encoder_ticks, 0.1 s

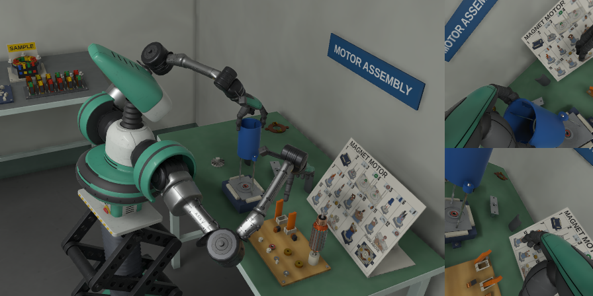R joints -8 70 47 116 92 -87 -10, 410 -411 208, 1 1 -100, 90 43 1, 96, tips 16 -23 118, 21 116 118, 4 117 119, -12 117 116, -28 113 96. L joints 139 -2 -92 83 -84 83 -111, 423 -166 325, 2 10 -100, -96 27 1, 73, tips 15 -4 125, 24 -92 126, 6 -92 125, -11 -43 56, -22 -42 51. Torso joints 232. Base. Camera -577 -1223 1161, 54 65 -54, 78 -62 3
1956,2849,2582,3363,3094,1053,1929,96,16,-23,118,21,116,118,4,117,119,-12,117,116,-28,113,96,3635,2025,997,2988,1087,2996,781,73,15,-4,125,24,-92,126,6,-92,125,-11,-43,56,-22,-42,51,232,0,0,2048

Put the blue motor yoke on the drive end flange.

1956,2848,2582,3363,3093,1053,1929,96,15,-23,118,21,116,118,4,117,119,-12,117,115,-29,114,96,3618,2030,981,3023,1067,2976,811,58,17,-49,116,22,-69,125,6,-71,121,-11,-43,56,-21,-41,52,232,0,0,2048
